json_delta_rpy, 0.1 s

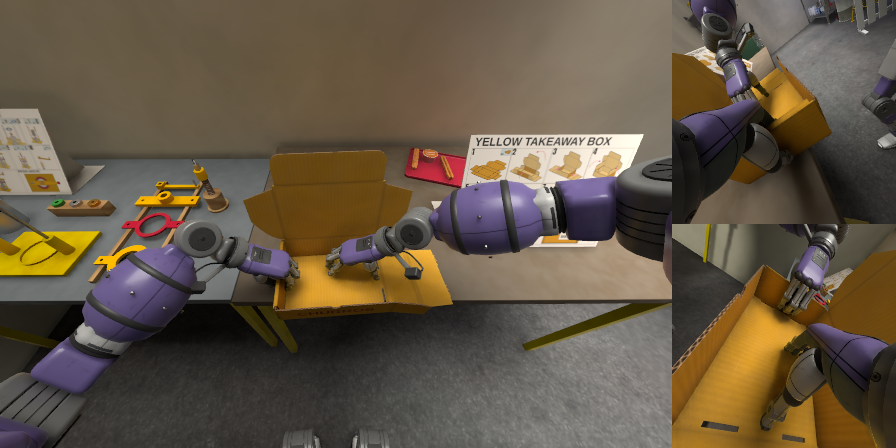R 434 -48 794, 2 3 -100, 15 99 4, 96, tips 15 -14 123, 21 104 125, 4 107 125, -13 107 122. L 399 128 805, 1 -8 -100, -5 100 -8, 4, tips 16 -39 123, 21 -57 124, 5 -58 123, -12 -59 120. Base. Head -1 50. Camera 158 0 1319, 65 -1 -76, -1 -100 0

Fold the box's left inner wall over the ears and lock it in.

{"right": {"grip": 0.92}, "left": {"grip": 0.00}}
